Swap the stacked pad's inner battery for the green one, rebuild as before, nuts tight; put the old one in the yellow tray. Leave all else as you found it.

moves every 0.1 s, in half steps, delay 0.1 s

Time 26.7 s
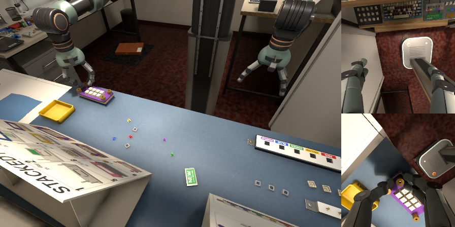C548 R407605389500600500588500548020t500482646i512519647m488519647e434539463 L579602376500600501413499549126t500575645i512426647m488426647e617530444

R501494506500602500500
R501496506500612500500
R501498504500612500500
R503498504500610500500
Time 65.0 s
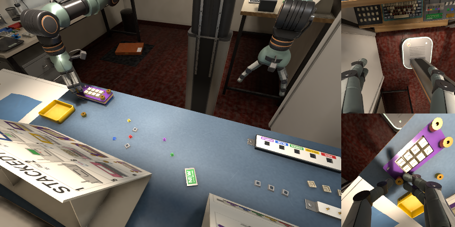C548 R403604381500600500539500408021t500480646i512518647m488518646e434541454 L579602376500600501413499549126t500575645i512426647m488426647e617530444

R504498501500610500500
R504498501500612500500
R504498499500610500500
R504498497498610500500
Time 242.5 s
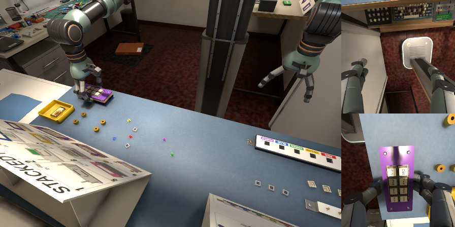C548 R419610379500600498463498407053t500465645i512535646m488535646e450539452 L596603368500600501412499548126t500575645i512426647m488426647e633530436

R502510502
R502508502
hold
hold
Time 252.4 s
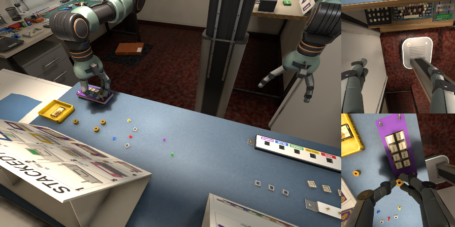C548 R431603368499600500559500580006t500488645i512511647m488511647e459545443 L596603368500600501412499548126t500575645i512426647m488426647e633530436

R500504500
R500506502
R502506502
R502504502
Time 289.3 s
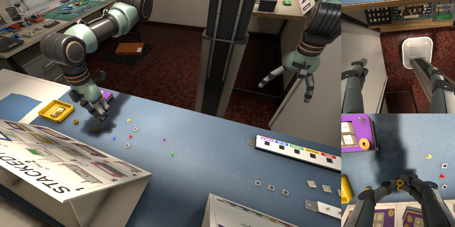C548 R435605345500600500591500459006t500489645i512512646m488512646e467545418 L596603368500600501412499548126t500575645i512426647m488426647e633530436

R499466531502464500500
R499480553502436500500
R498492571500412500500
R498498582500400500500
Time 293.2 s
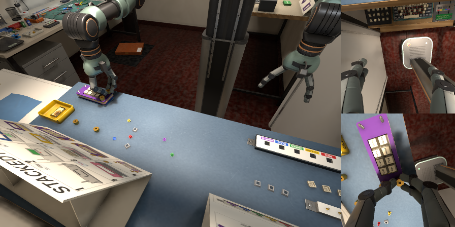C548 R434606377500600500562500579005t500489645i512511646m488512646e460544452 L596603368500600501412499548126t500575645i512426647m488426647e633530436

R500498502500610500500
R500498502500614500500
R502498500500614500500
R502498500500614500500
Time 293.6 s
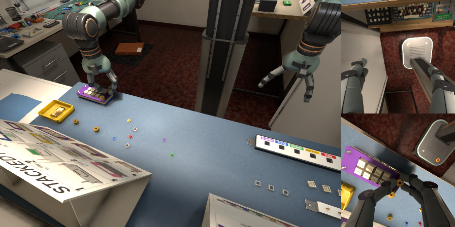C548 R433606377500600500600500509005t500489645i512511646m488512646e459544452 L596602368500600501412499548126t500575645i512426647m488426647e633530436

R502498500498614500500
R500498500498614500500
R500498500500616500500
R500498502500616500500
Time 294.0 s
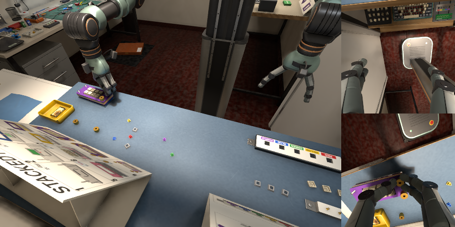C548 R434606377500600500572500431005t500489645i512511646m488512646e459543453 L596602368500600501412499548126t500575645i512426647m488426647e633530436

R500498502500616500500
R500498502500614500500
R500498502500614500500
R500498502500612500500
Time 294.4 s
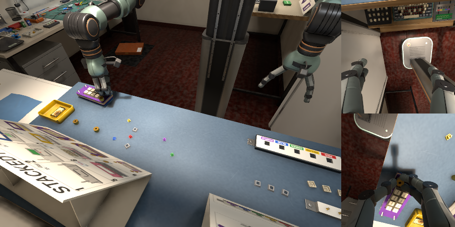C548 R434606377500600500493500400005t500489645i512511646m488512646e459543452 L596603368500600501412499548126t500575645i512426647m488426647e633530436

R500498502500612500500
R500498502500616500500
R500498502500614500500
R500498500500614500500
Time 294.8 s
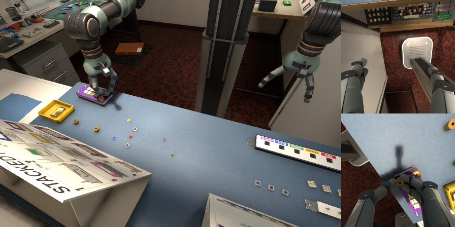C548 R434606377500600500420500440006t500489645i512511646m488512646e460544453 L596603368500600501412499548126t500575645i512426647m488426647e633530436

R500498500500612500500
R498498500500614500500
R498498500500614500500
R498498500500612500500i500491497m500489496
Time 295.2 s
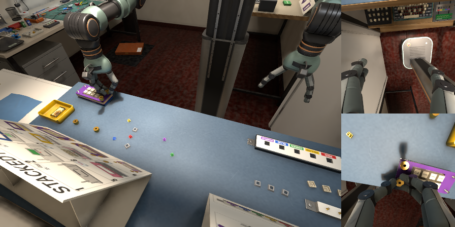C548 R434606377500600500402500522006t500489645i512511646m488512646e460544452 L596603368500600501412499548126t500575645i512426647m488426647e633530436

R500498500500614500500
R500498500500614500500
R500500502500616500500
R500498502500606500500
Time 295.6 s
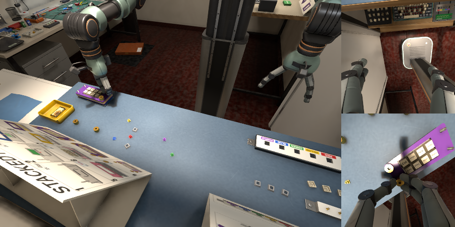C548 R434606377500600500453500588006t500489645i512511646m488512646e460544452 L596603368500600501412499548126t500575645i512426647m488426647e633530436

R502498502500566500500
hold
hold
hold
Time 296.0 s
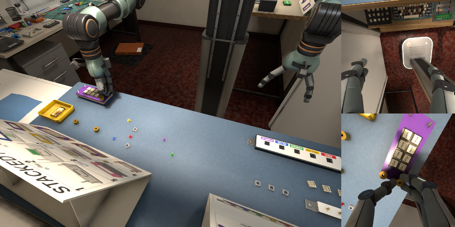C548 R434606377500600500491500600007t500488645i512512646m488512646e460544451 L596602368500600501412499548126t500575645i512426647m488426647e633530436

Rt500507497i500495498m500494498
Rt500499500i500499500m500499500
Rt500498500i500502500m500501500
Rt500498500i500503500m500503500
Rt500497500i500504500m500504500
Rt500495500i500505500m500506500
Rt500495500i500505500m500503500
Ri500504500
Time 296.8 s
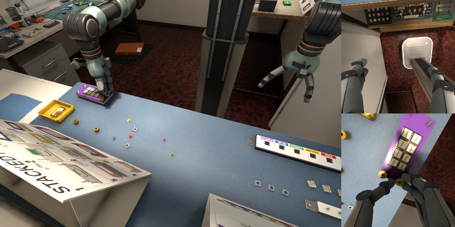C548 R434606377500600500491500600014t500484646i512516646m488516646e460544452 L596603368500600501412499548126t500575645i512426647m488426647e633530436

Ri500501500
hold
R500496502500496500500
R500492502500484500500
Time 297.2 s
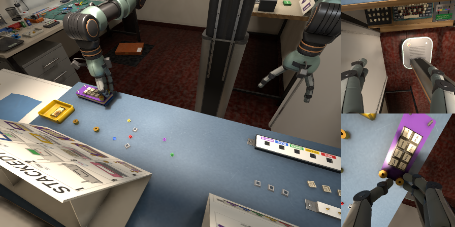C548 R434606377500600500490500600020t500481646i512519646m488518646e460544452 L596602368500600501412499548126t500575645i512426647m488426647e633530436

R500490500500456500500
R502490500500420500500
R504492499500394500500
R504496501500386500500
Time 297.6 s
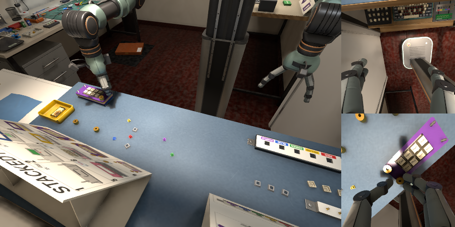C548 R434604377500600500448500585020t500481646i512518646m488518646e459544452 L596602368500600501412499548126t500575645i512426647m488426647e633530436

R502498502500388500500
R503498504500388500500
R501500504500386500500
R501500504500384500500
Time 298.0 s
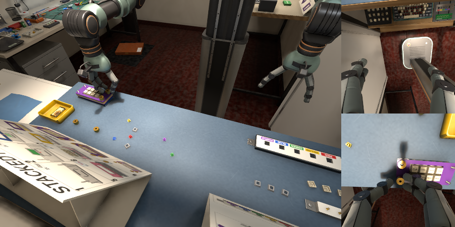C548 R435604377500600500401500517020t500481646i512518646m488518646e460544452 L596602368500600501412499548126t500575645i512426647m488426647e633530436

R501498504500386500500
R499498504500386500500
R499500504500386500500
R499500504500384500500
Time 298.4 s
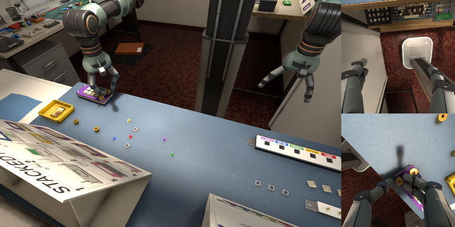C548 R434604378500600500424500435020t500481646i512518646m488518646e459543453 L596602368500600501412499548126t500575645i512426647m488426647e633530436

R498498502500388500500
R496498503500384500500
R496498501500384500500
R498498500500386500500
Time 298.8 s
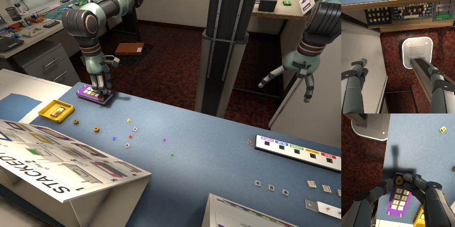C548 R434604378500600500500500400020t500481646i512518646m488518646e458543453 L596602368500600501412499548126t500575645i512426647m488426647e633530436

R500498498500384500500
R500498498500384500500
R500498498500386500500
R498498498500386500500
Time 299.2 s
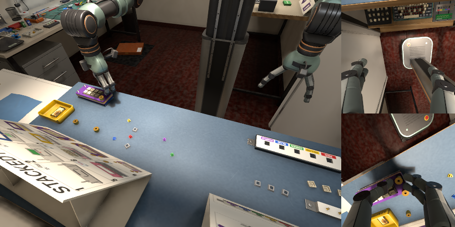C548 R433604378500600500577500436020t500481646i512518646m488518646e458543453 L596602368500600501412499548126t500575645i512426647m488426647e633530436

R500500498500388500500
R502500498500388500500
R502500498498384500500
R501500496498384500500
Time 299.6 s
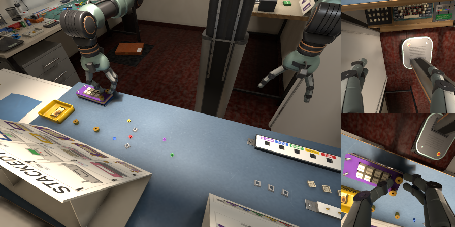C548 R433604377500600500599500516020t500481646i512518646m488518646e458543452 L596602368500600501412499548126t500575645i512426647m488426647e633530436

R502504498500414502500
R502508500500458502500
R500506502
R500502502
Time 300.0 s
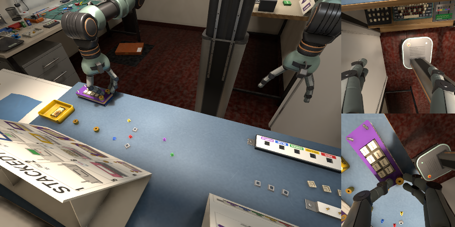C548 R433606377500600500578500563020t500481646i512518646m488518646e459544452 L596603368500600501412499548126t500575645i512426647m488426647e633530436

hold
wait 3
R502500498
hold
hold
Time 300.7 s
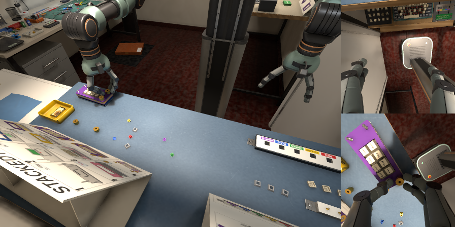C548 R433606376500600500578500563020t500481646i512518646m488518646e459544451 L596602368500600501412499548126t500575645i512426647m488426647e633530436

hold
Rt500505500i500496500m500496500
hold
Rt500505500i500496500m500496500
Rt500505500i500501500m500496500
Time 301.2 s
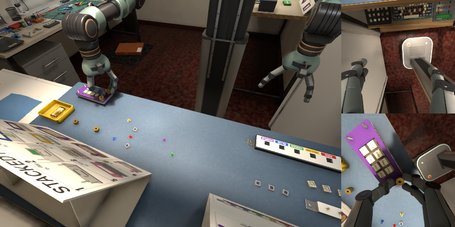C548 R433606376500600500578500563014t500485646i512517647m488515646e460544451 L596602368500600501412499548126t500575645i512426647m488426647e633530436

Rt500505500m500496500
Rt500505500m500496500
Rt500500499m500495500
Rt500499499m500495500
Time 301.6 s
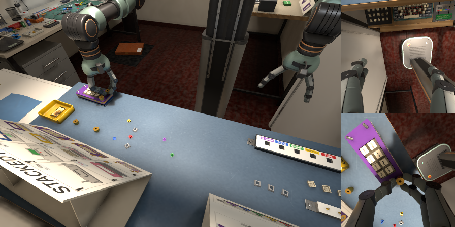C548 R433606376500600500578501563009t500489646i512518647m488511647e460544451 L596602368500600501412499548126t500575645i512426647m488426647e633530436

Rm500495500
R500498502m500497500
Rt500505498i500496499m500497498
Rt500508497i500494498m500496497
R498500502500524500500
R499498504500568500500m500496498
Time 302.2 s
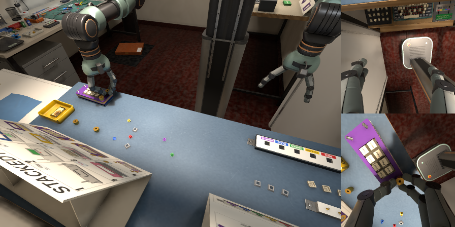C548 R433606376500600500578500563006t500489645i512517646m488507646e459544451 L596603368500600501412499548126t500575645i512426647m488426647e633530436

R499498504500596500500t500508497i500494498m500495498
R501498506500608500500t500509497i500493498m500494498
R503498506500606498500t500509496m500495498
R503498506500606498500t500510495i500492497
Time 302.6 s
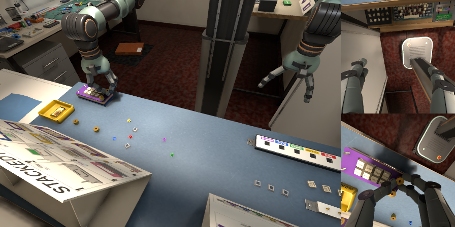C548 R433606377499600500600501503004t500490645i512517646m488506645e459543452 L596602368500600501412499548126t500575645i512426647m488426647e633530436

R505498505500608500500t500512495i500491497
R507498503500608500500t500513494i500490496m500495498
R509498503500606500500i500489496
R508498501500606500500
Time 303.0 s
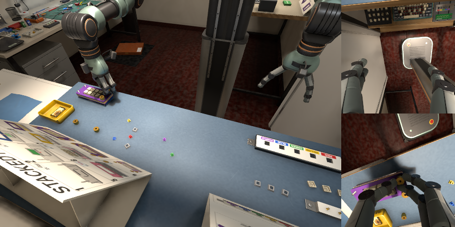C548 R433606378500600500571500429003t500490645i512516646m488504645e459543453 L596602368500600501412499548126t500575645i512426647m488426647e633530436

R508498501500610500500m500497499
R506498499498608500500
R506498499498606500500
R506498499500608500500t500511495i500490496m500501500
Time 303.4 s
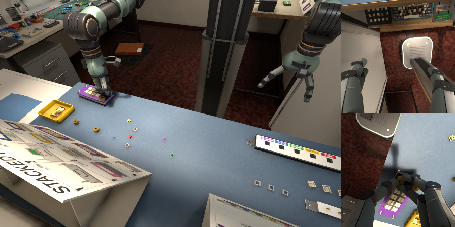C548 R434606378500600500498500400002t500491644i512517646m488503644e459543453 L596602368500600501412499548126t500575645i512426647m488426647e633530436

R504498497500610500500t500508496i500491497m500502501
R503498495500608500500t500510495i500490496m500501500
R502498498500606500500t500508496i500491496m500501500
R502498498500610500500t500510495i500490496m500499500
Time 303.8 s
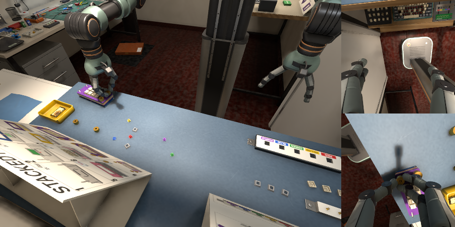C548 R435606377500600500426500432002t500491644i512517646m488504645e460544452 L596602368500600501412499548126t500575645i512426647m488426647e633530436

R500498498500610500500t500511495i500488496
R498498498500608500500t500512494i500487495m500497499
R498498500500606500500m500498499
R498498500500606500500t500513493i500486495m500498499
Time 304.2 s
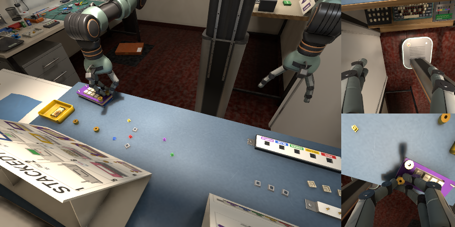C548 R435606377500600500400500509002t500491644i512517646m488503645e461544451 L596603368500600501412499548126t500575645i512426647m488426647e633530436

R498498498500608500500t500513494
R498498498500608500500
R496498499500606500500
R496498501500608500500
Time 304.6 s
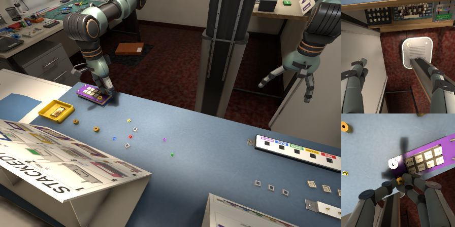C548 R435606376500600500438500578002t500491644i512517646m488503645e460544451 L596603368500600501412499548126t500575645i512426647m488426647e633530436

R496498503500582502500
R498498502500540502500
R500498502500510500500
Rm500499500
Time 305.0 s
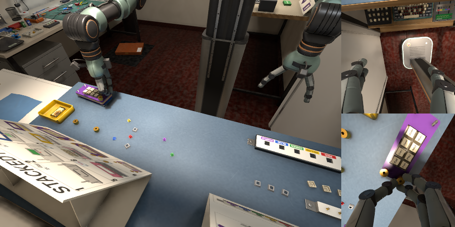C548 R434606376500600500491500600002t500491644i512517646m488503645e460544451 L596603368500600501412499548126t500575645i512426647m488426647e633530436

Rt500511495i500487496m500501501
Rt500506497i500494498
Rt500501500i500499500m500499500
Rt500498500i500501500m500501499
R500498502t500497500i500503500m500503500
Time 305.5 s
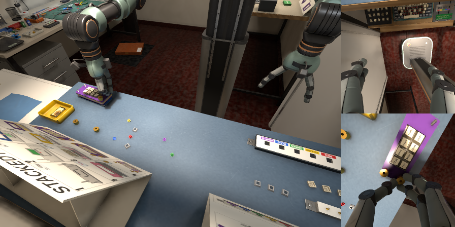C548 R434606376500600500491500600003t500490645i512518646m488503645e460544451 L596603368500600501412499548126t500575645i512426647m488426647e633530436

Rt500497500i500504500m500505500
Rt500494500i500505500m500512501
Rt500494500i500503500m500515501
Rt500495500i500499500m500515501
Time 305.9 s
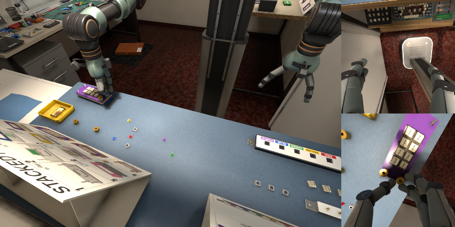C548 R434606376500600500491500600014t500485645i512522647m488510645e460544451 L596603368500600501412499548126t500575645i512426647m488426647e633530436

Ri500496500m500507501
Rt500498501i500495500m500501501
R500496500500494500500
R500492500500484500500
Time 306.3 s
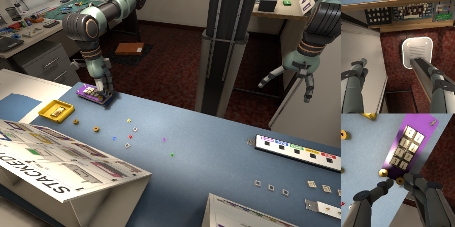C548 R434606376500600500491500600021t500481645i512519647m488519646e460544451 L596602368500600501412499548126t500575645i512426647m488426647e633530436

R502490502500458500500
R504492501500420500500
R505494503500394500500
R505496503500386500500
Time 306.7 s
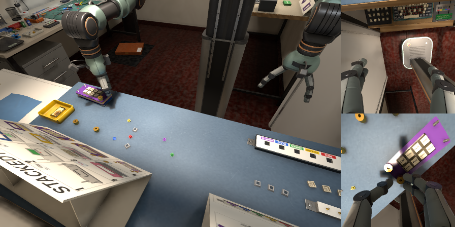C548 R434605376500600500449500586021t500481646i512519647m488518646e460544451 L596602368500600501412499548126t500575645i512426647m488426647e633530436

R503498504500384500500
R503498504500384500500
R503498504500384500500
R501498504500384500500
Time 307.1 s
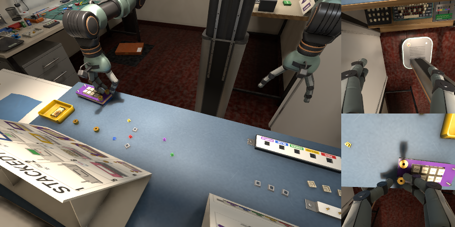C548 R435604377500600500401500517020t500481646i512518647m488518646e460544452 L596602368500600501412499548126t500575645i512426647m488426647e633530436

R499500504500384500500
R499500504500386500500
R499500504500386500500
R498498502500386500500
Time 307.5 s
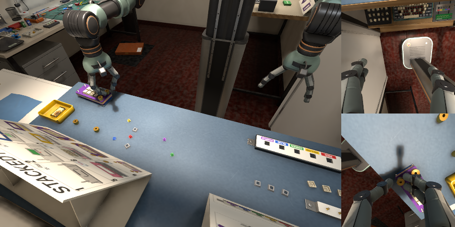C548 R434605378500600500423500436020t500481646i512518647m488518646e459543453 L596602368500600501412499548126t500575645i512426647m488426647e633530436

R498498502500384500500
R498498502500384500500
R498498500500386500500
R498498500500384500500
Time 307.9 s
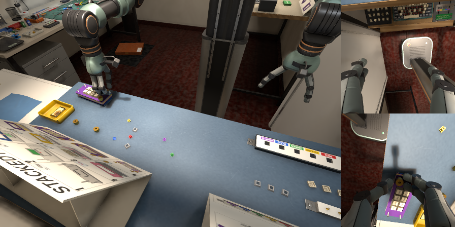C548 R434604378500600500500500400020t500481646i512518647m488518646e459543453 L596602368500600501412499548126t500575645i512426647m488426647e633530436

R498498498500386500500
R498500498500384500500
R500500498500388500500
R500498498500384500500
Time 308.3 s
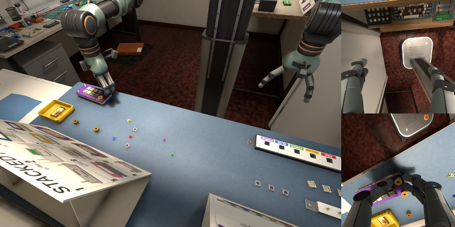C548 R433605378500600500576500435020t500481646i512518647m488518646e458543453 L596602368500600501412499548126t500575645i512426647m488426647e633530436

R500498498500384500500
R500498498500386500500
R502500498500388500500
R502502498498386500500
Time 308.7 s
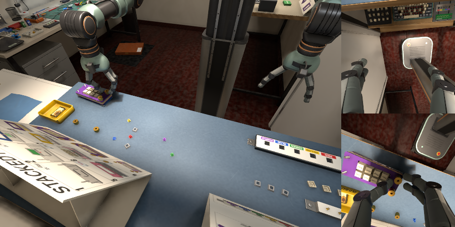C548 R433604377500600500599500516020t500481646i512518647m488518646e458543452 L596602368500600501412499548126t500575645i512426647m488426647e633530436

R502504498498412502500
R502506500500454502500
R502506500
hold
